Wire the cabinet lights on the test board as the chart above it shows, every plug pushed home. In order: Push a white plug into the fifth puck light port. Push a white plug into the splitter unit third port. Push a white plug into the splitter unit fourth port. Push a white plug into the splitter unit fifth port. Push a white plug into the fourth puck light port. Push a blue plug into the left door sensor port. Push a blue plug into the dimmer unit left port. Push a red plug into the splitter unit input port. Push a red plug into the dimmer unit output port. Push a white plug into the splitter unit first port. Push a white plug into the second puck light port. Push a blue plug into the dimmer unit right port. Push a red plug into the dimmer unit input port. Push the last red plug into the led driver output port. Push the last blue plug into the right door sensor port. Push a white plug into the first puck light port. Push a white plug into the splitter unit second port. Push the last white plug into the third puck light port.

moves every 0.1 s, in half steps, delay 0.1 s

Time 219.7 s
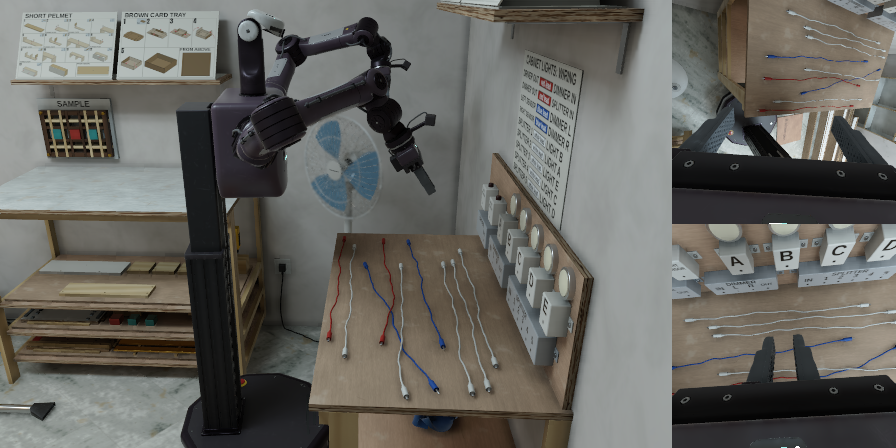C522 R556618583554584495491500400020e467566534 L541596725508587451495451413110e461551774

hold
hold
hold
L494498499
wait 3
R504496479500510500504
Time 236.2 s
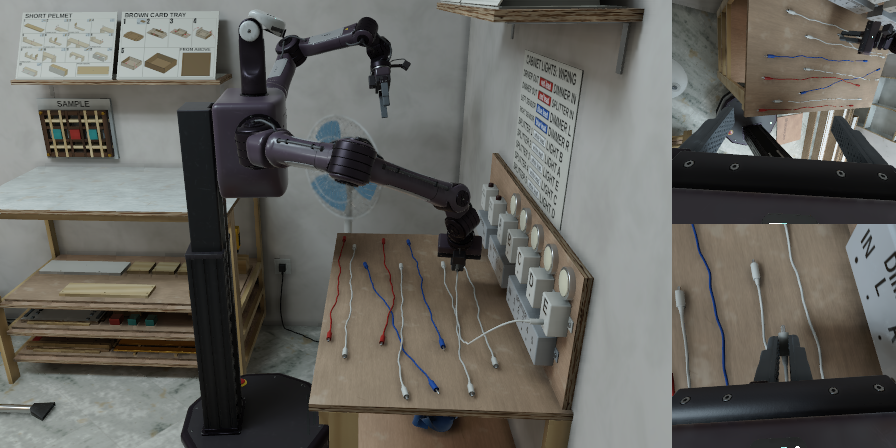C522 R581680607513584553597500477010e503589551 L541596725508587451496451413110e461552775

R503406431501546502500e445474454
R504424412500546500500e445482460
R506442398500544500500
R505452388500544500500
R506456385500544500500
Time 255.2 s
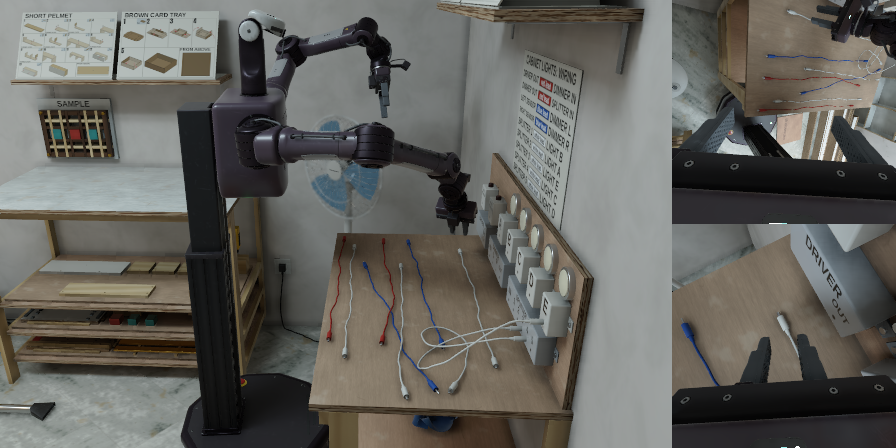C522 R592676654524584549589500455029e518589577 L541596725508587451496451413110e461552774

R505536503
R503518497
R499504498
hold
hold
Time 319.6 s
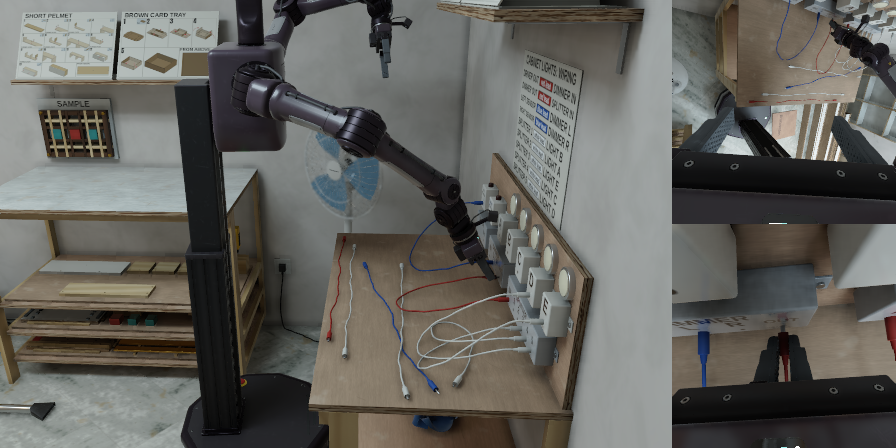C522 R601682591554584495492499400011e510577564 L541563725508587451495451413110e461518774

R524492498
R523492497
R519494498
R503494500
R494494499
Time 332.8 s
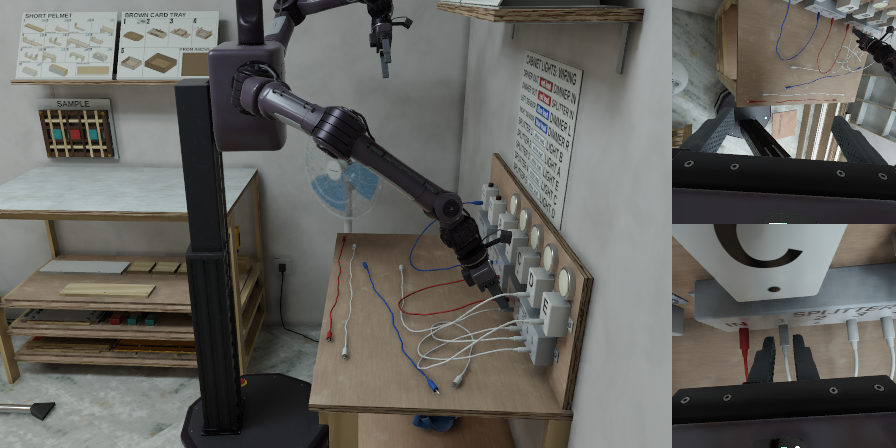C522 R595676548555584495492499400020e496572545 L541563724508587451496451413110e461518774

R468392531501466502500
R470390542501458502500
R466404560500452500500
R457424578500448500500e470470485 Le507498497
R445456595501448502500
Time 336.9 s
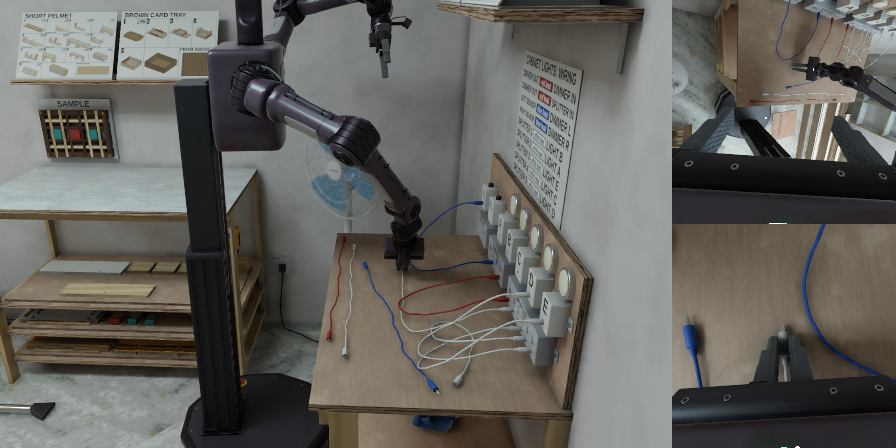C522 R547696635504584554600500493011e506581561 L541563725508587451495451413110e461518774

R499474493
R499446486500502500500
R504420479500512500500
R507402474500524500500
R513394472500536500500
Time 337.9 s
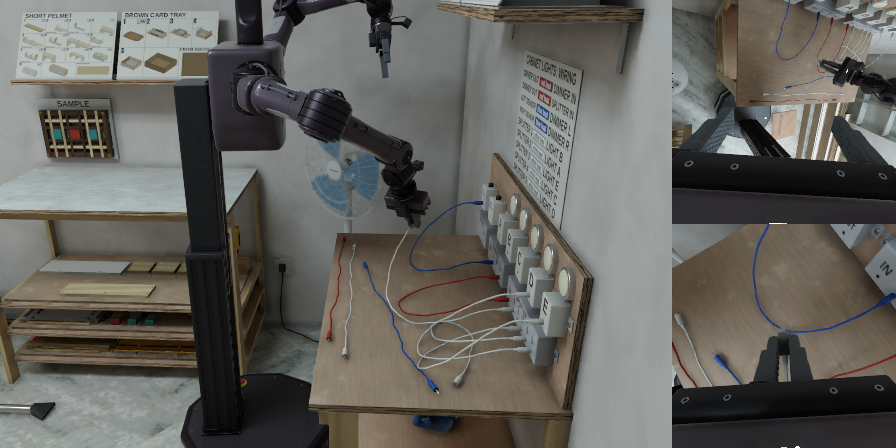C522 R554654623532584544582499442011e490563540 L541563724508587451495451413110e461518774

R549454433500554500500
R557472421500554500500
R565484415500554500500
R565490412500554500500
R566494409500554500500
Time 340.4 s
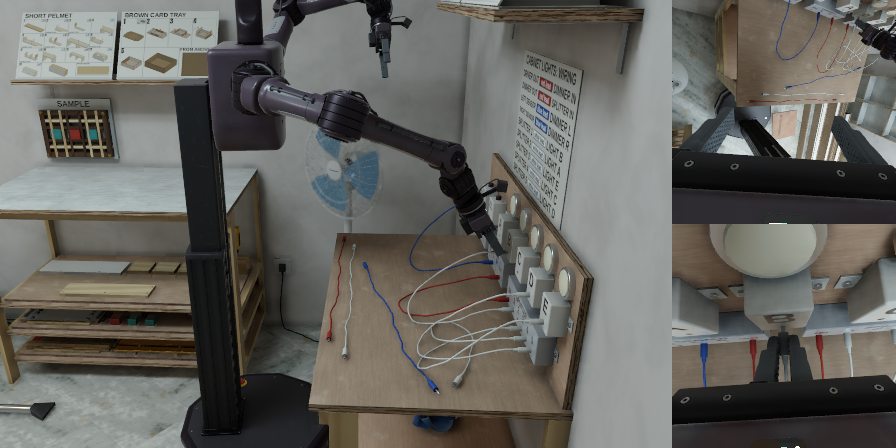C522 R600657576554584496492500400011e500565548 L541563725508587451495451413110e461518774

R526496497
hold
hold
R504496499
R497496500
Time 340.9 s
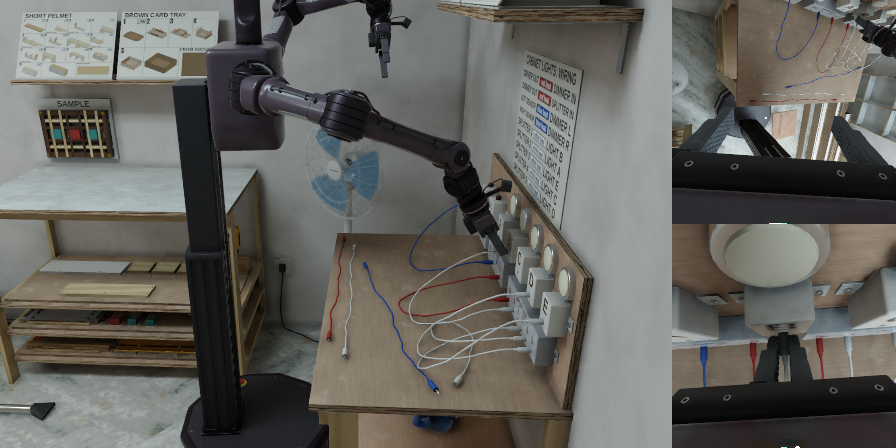C522 R601657576553585495492500400011e502566551 L541563725508587451495451413110e461518774

R496496501
R496496501
hold
hold
R496496501500500500510
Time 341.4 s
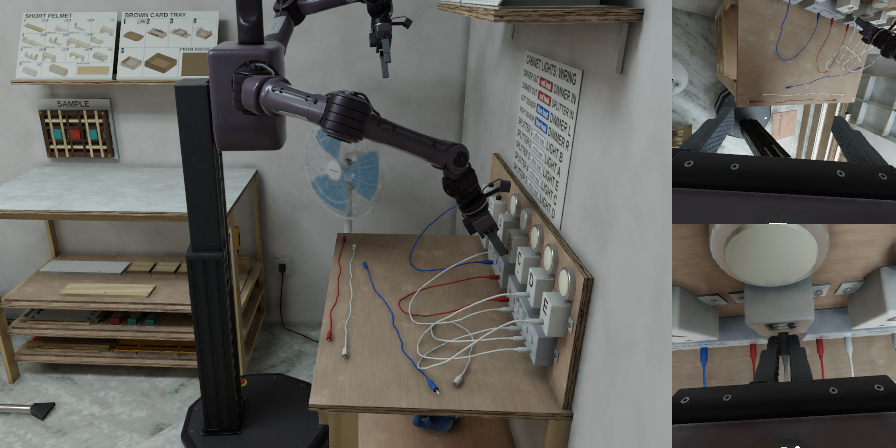C522 R601657576554584495492500400011e501565549 L541563724508587451496451413110e461518774

R496496501500500500509
hold
hold
hold
hold
R497496500
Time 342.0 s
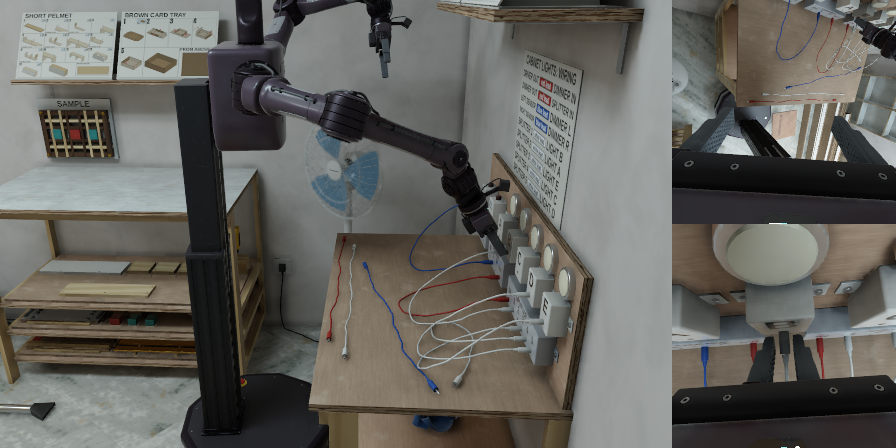C522 R601656576554584495492500400020e501565549 L541563724508587451495451413110e461518775

R486478501
R470456504500498500500
R454440513500486500500
R442438526500472500500
R430458543500460500500
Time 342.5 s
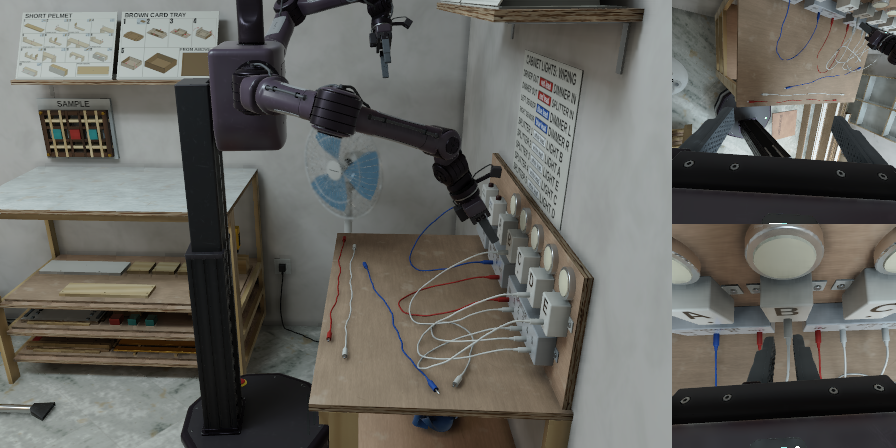C522 R594646578555584500499500400020e495562544 L541563724508587451496451413110e461518775

R421482558500452500500
R419494565500448500500
R417500566500446500500e467494481
R416502568500446500500
R413504567501446502500
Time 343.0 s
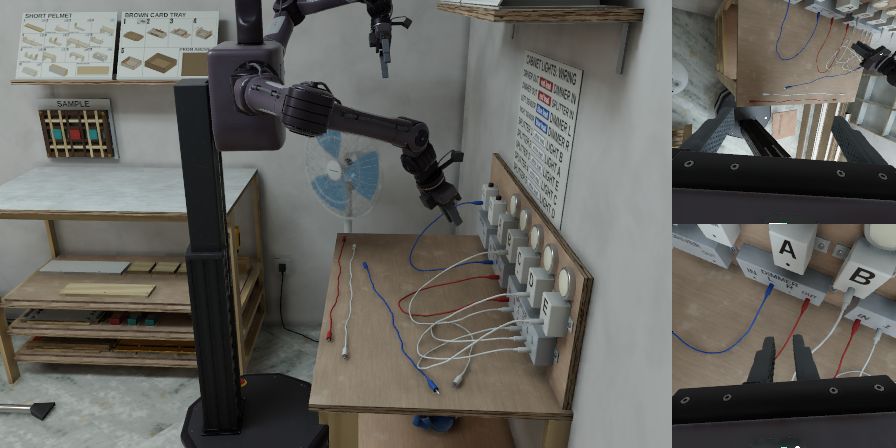C522 R572642594549584524545499411020e482559535 L541563724508587451496451413110e461518774

R413512564501448502500
R415520563500448500500
R419534559500446500500
R424544556500446500500
R428554555500448503500
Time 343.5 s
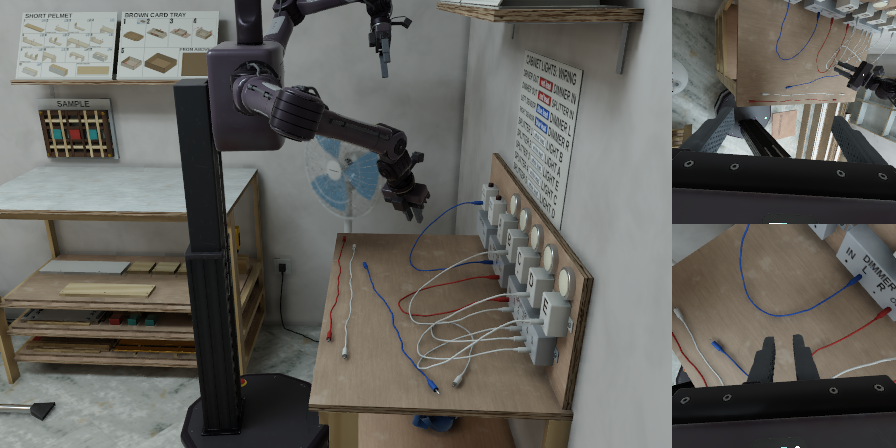C522 R549649612531584545583499444020e477560532 L541563724508587451495451413110e461518774

R430558553501448502500e538510518
R428562550500448500500e546514525
R429562549500448500500e548514528
R429564549500448500500
R434564545500452500500
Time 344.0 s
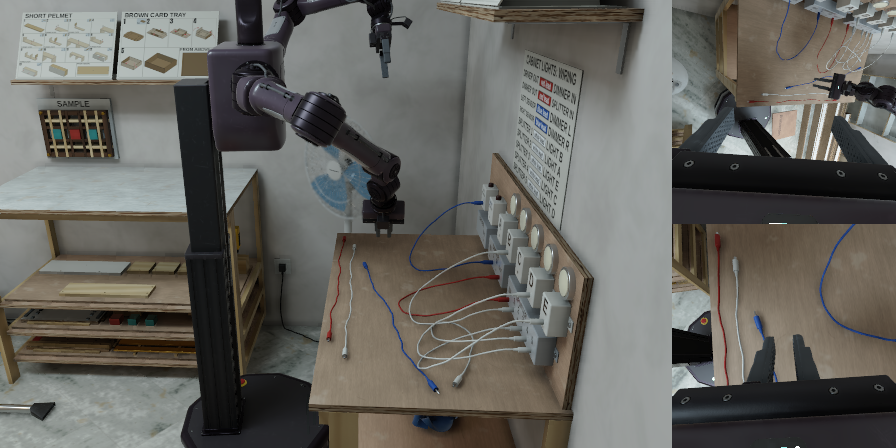C522 R530666626505584554600499492020e487564538 L541563724508587451496451413110e461518774

R453564535500468500500
R473562521500484500500
R486552511
R494540505
R496520501
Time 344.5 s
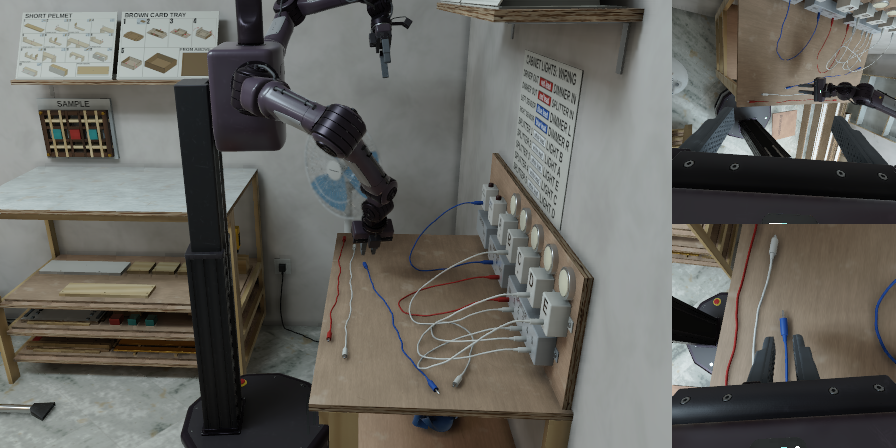C522 R521682634493584554599500514020e497572547 L541563725508587451496451413110e461518774

R497504500500500500500
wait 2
R499500498
hold
R499500498
R500500497
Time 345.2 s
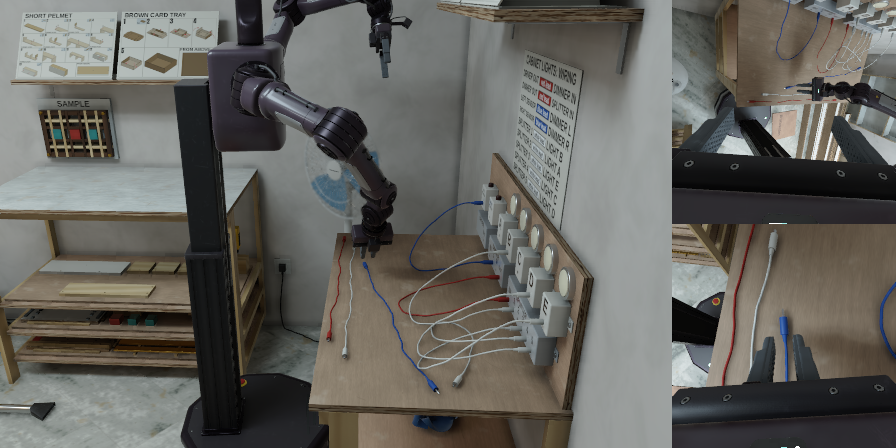C522 R521684634493584554599500514020e498574548 L541563725508587451496451413110e461518774

hold
hold
hold
R496518514
R494538528
R495542529
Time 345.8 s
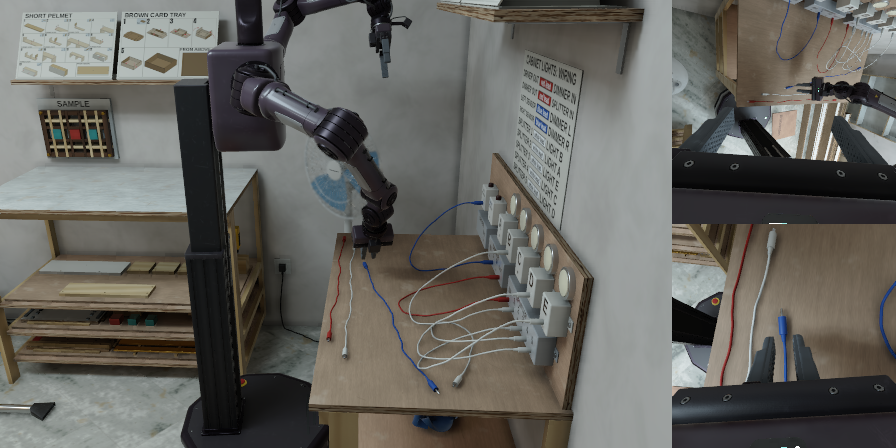C522 R521686635493584554599500514020e499575549 L541563724508587451495451413110e461518774

R496536524
R495528517
R496520511
R497508505
hold
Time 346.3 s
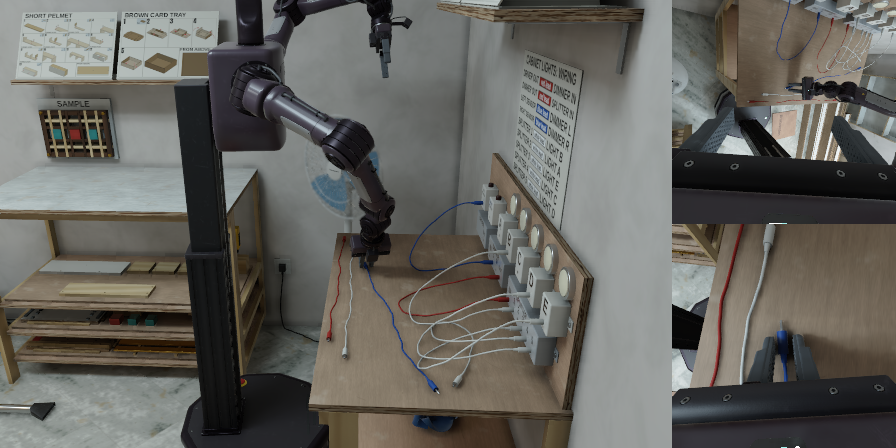C522 R520696641493584554599500514020e503582556 L541563725508587451496451413110e461518774

hold
hold
R497500500500500500481
hold
hold
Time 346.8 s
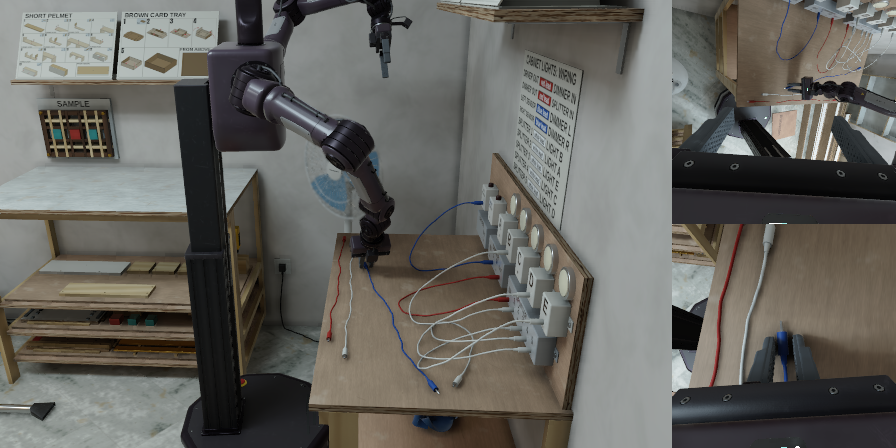C522 R520696641493584554599500513020e503582556 L541563725508587451496451413110e461518774

hold
hold
hold
R500488497
R501464492
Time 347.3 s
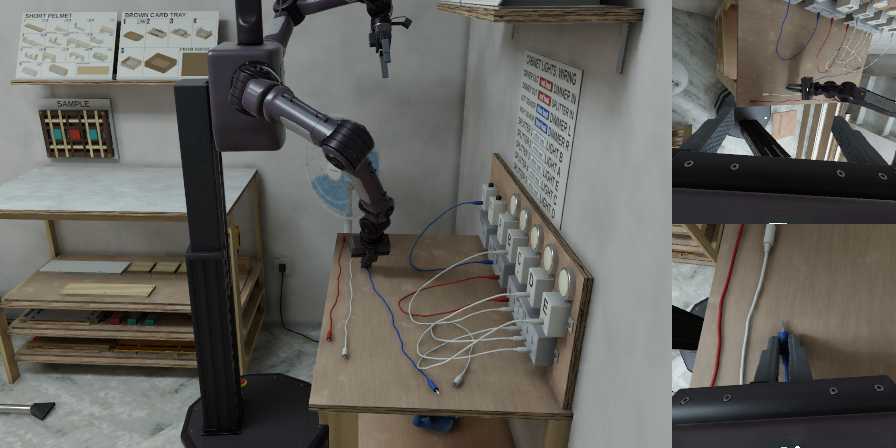C522 R520695641493584554599500514010e503582556 L541563725508587451496451413110e461518774

R501436492
R497414497e493450475
R497402512e498444481
R499396534
R501404558
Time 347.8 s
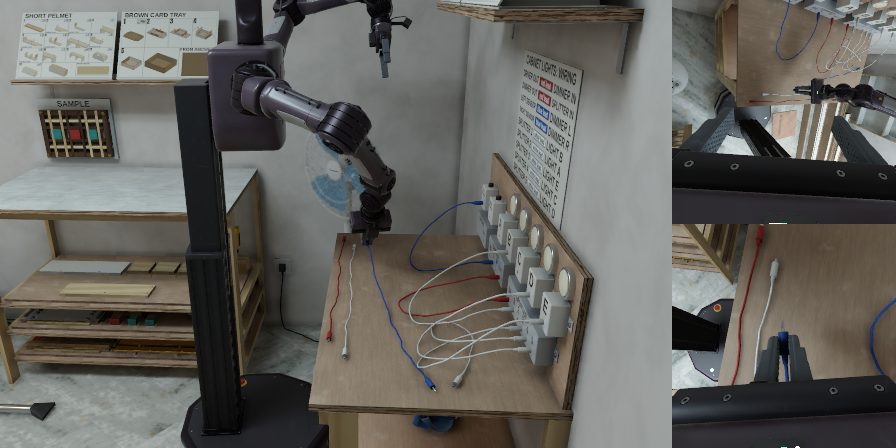C522 R520674642493584554599499513010e500571550 L541563724508587451495451413110e461518774

R502424583
R508442599
R514452604
R537456568500502500500
R565456504502508499500
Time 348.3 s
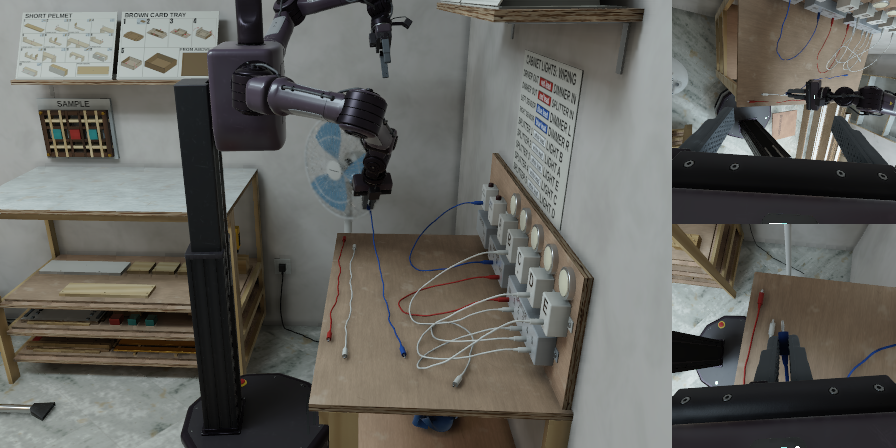C522 R524656667493584554599500514010e510566561 L541563725508587451496451413110e461518774

R578460453502520499500
R573470428502538499500
R568474425502548499500e468488454
R567476426500550500500
R568478428500550500500
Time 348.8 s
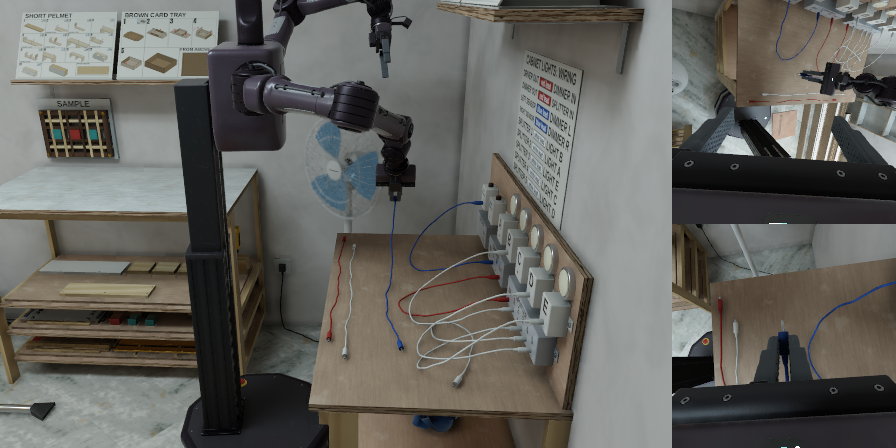C522 R544647652510584554598500482010e506561554 L541563724508587451495451413110e461518774

R568482428500550500500
R569486427499550498500
R568488425499552498500
R568492422500552500500
R567498423500550500500
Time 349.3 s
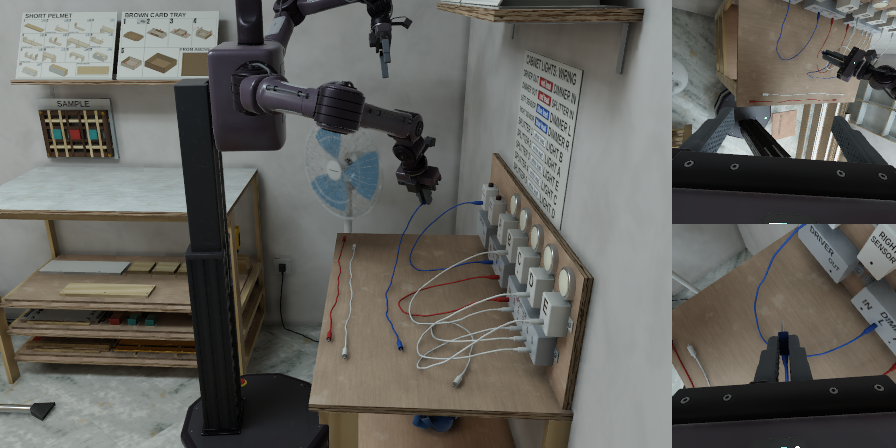C522 R564643632534584542578500438010e498561546 L541563725508587451496451413110e461518774

R567504426500550500500e503500500
R562510430499550498500e509500508
R557520437499550498500
R547538444500552500500
R539554453499552498500
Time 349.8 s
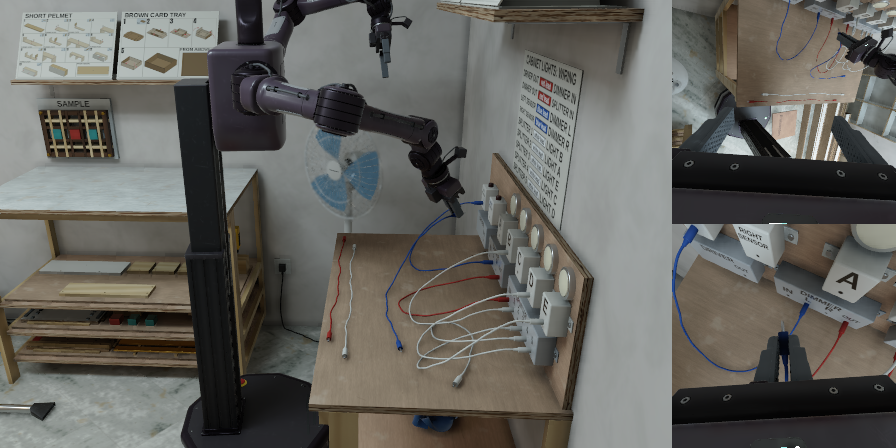C522 R582647613550584522540500408010e498561546 L541563725508587451495451413110e461518774

R530572461499550498500
R523584468499548498500
R521590475500546500500
R522584482500534500500
R518574491
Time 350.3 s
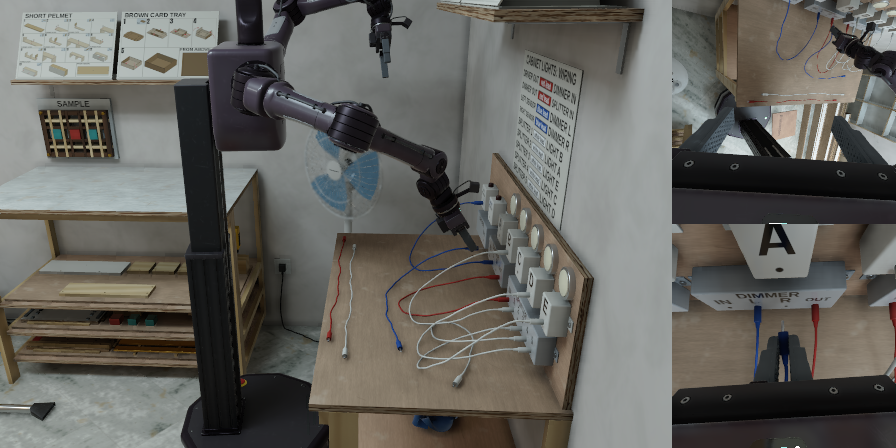C522 R591669603554584497495500400010e505573555 L541563725508587451496451413110e461518774

R515558496
R512542498500500497500
R507526499
hold
R497500500
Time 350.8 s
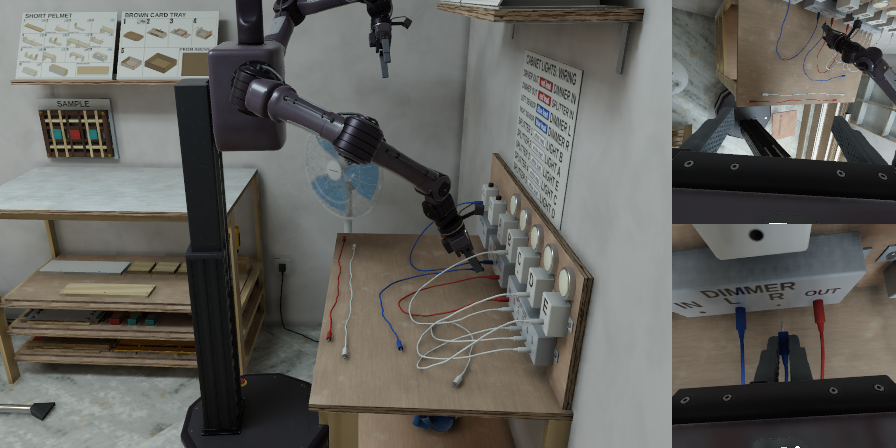C522 R595682602555583495491500400010e508581563 L541563725508587451496451413110e461518774

R497498500
hold
hold
hold
R498496501
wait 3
R512500498
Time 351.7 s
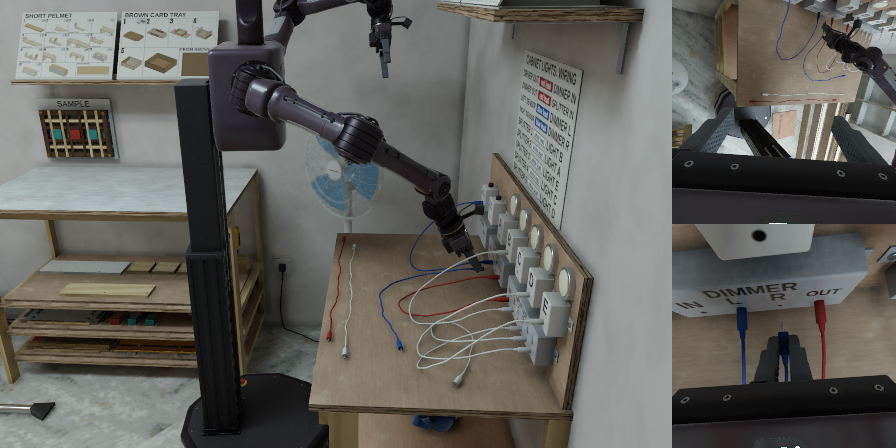C522 R595681603555583495491500400010e508581563 L541563725508587451496451413110e461518774

R524500498500498500500
R523500500
R516498497500500500500
R516496495
R520496497
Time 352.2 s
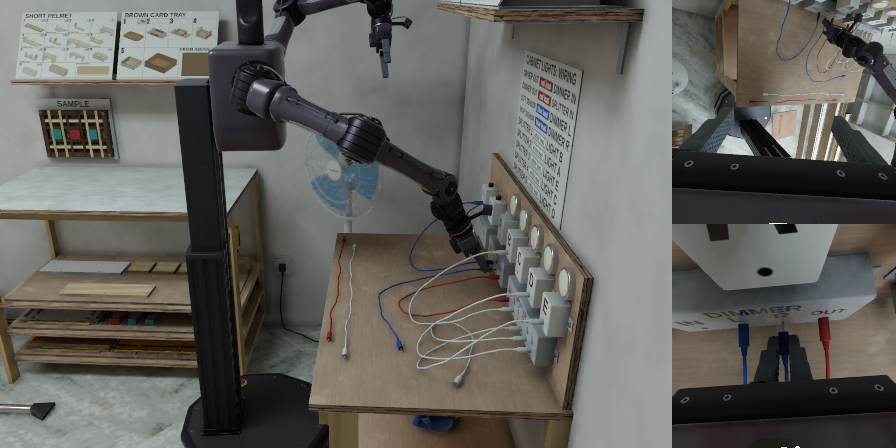C522 R600682602554584495492500400010e510582567 L541563725508587451496451413110e461518774

R525494496
R525494496
hold
hold
R503496497
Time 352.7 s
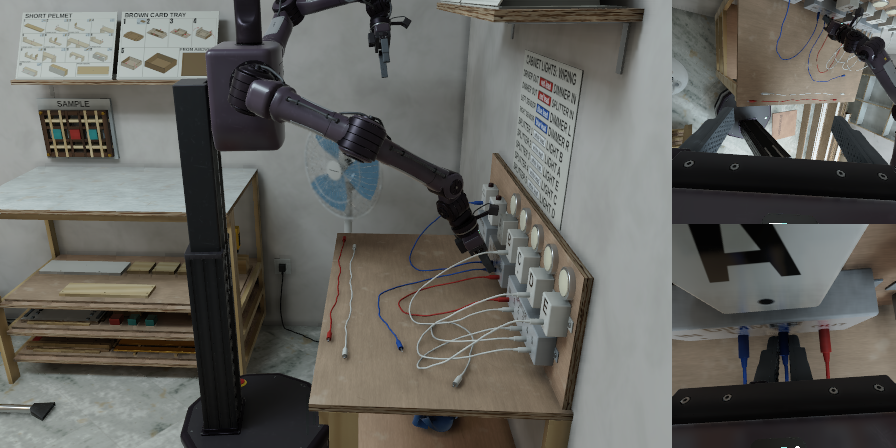C522 R603682602553585495492499400010e512583571 L541563725508587451495451413110e461518774

R494496499e499496496
Re502494499
R494496499
R494496499
hold
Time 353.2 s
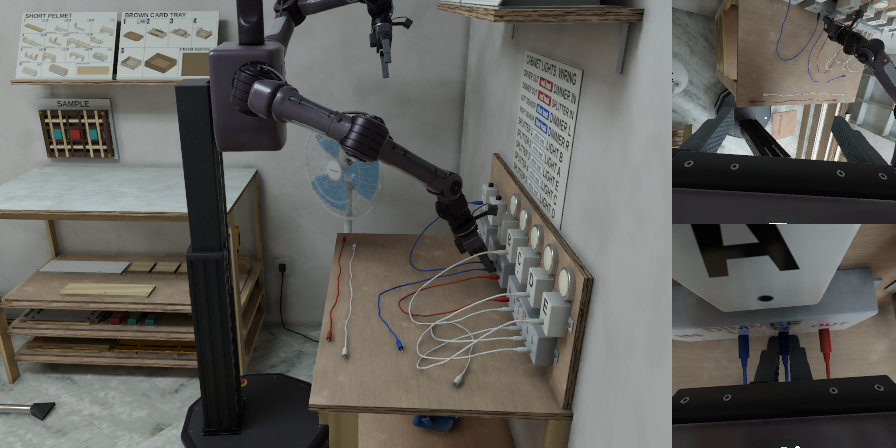C522 R603682602554584495492500400010e512581569 L541563725508587451496451413110e461518774

R494496499500500500514
hold
hold
hold
hold
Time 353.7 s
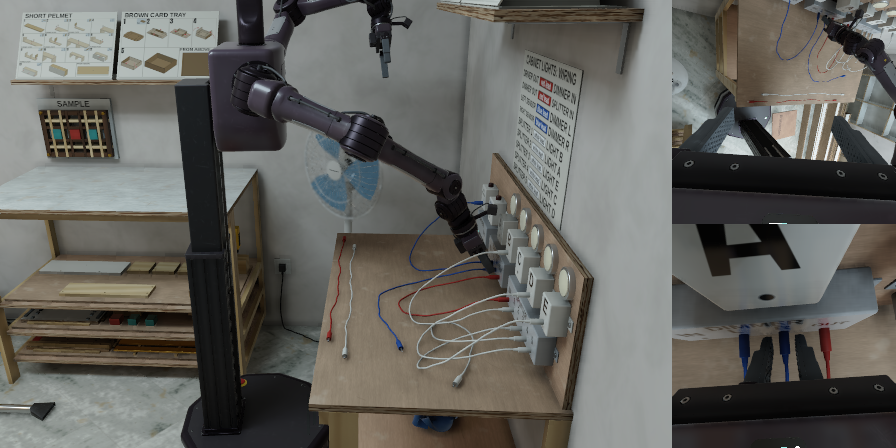C522 R603681602554584495492500400024e512581569 L541563725508587451496451413110e460518774

hold
R496496498
R484478500
R470452501500502500500
R461424496500508500500
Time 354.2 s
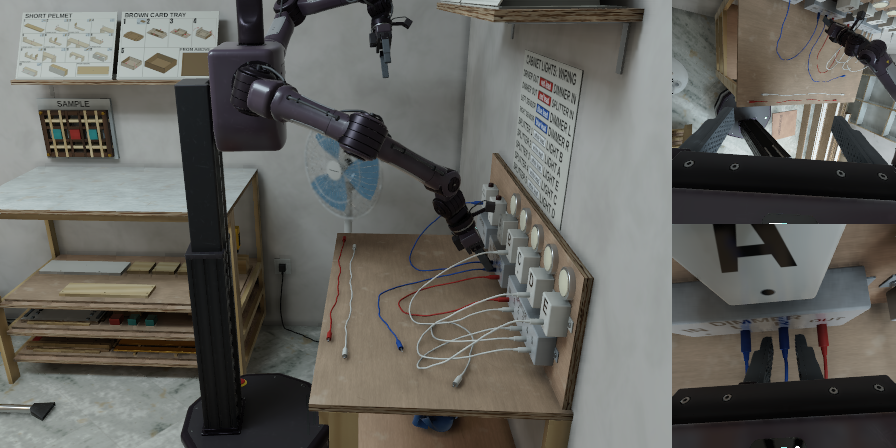C522 R601678602554584495491500400024e511580567 L541563725508587451496451413110e461518774

R457406491500518500500
R455394485500528500500
R450390479500534500500
R434402468500540500500e488466479
R416422459500542500500e485472478
